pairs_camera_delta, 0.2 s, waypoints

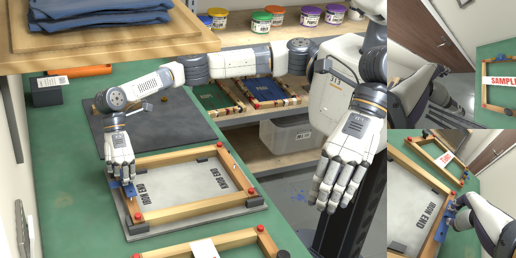R -190 138 1283, -5 83 55, 34 53 -78, 7, tips 15 36 124, 24 57 126, 6 58 125, -10 43 56, -22 42 51. L 240 95 800, -5 83 56, 59 -43 69, 96, tips 15 12 123, 21 -106 124, 4 -106 125, -13 -107 122, -28 -104 102. Base. Camera 924, 5 -83 -56

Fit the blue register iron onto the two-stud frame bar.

R: position x=+0 y=+2 z=+1 rotation rx=-0.2 ry=+0.3 rz=+0.0 grip=-7 thumb thumb_x=+3 thumb_y=+21 thumb_z=-8 index index_x=-2 index_y=-12 index_z=-5 middle middle_x=+0 middle_y=-9 middle_z=-4 ring ring_x=+0 ring_y=+0 ring_z=+0 little little_x=+0 little_y=+0 little_z=+0 | L: position x=+0 y=+0 z=+0 | base forward=+0 left=+0 turn_left=+0.0
